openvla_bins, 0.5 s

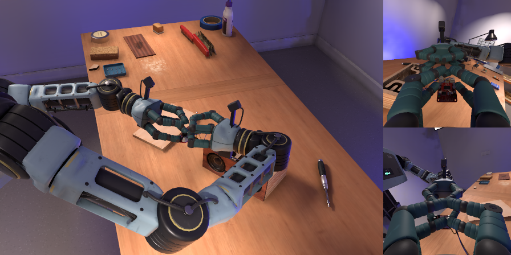R -9 -10 929, -87 -28 40, 48 -34 81, 0, tips 19 -6 109, 19 7 109, -19 7 109, -19 -7 110. L -26 2 929, 84 41 -36, -51 34 -79, 4, tips 19 11 129, 19 -9 129, -19 -23 132, -19 22 132. Camera 779, 2 -77 -64

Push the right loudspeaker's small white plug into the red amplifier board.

130 131 129 128 128 128 0 128 128 128 128 128 128 128 128 128 128 128 128 128 128 128 128 128 128 9 128 128 128 128 128 128 128 128 128 128 128 128
